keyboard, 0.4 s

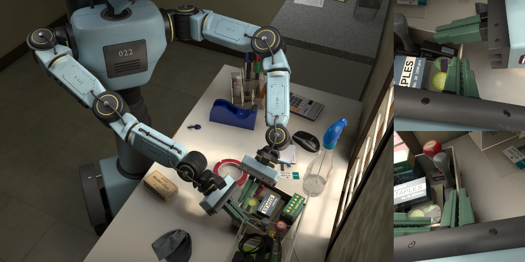R 140 944 592, 69 51 -51, -60 2 -80, 2. L 146 939 656, -49 59 -64, -79 1 61, 2. Camera 1004, 1 71 71, 100 -1 0

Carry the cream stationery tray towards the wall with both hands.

R> f10 x2 L> f10 s1 x2
